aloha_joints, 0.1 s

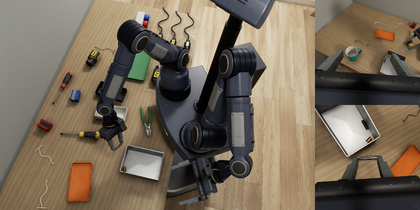R joints -38 48 -20 107 42 31 43, 415 54 139, -1 45 -90, 83 51 25, 44. L joints 73 -37 -7 138 52 67 67, 248 349 359, 80 -11 -58, -14 -99 -1, 110. Torso joints 579. Base. Camera 415 501 1290, -18 -44 -88, -95 32 4
[1.272, -0.640, -0.114, 2.408, 0.904, 1.177, 1.161, 1.00, -0.661, 0.840, -0.343, 1.865, 0.739, 0.545, 0.749, 0.40, 0.579, 0.000, 0.000, 0.000]

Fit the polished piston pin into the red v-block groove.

[1.272, -0.640, -0.114, 2.408, 0.904, 1.177, 1.161, 1.00, -0.529, 0.795, -0.281, 1.911, 0.841, 0.426, 0.665, 0.31, 0.579, 0.000, 0.000, 0.000]
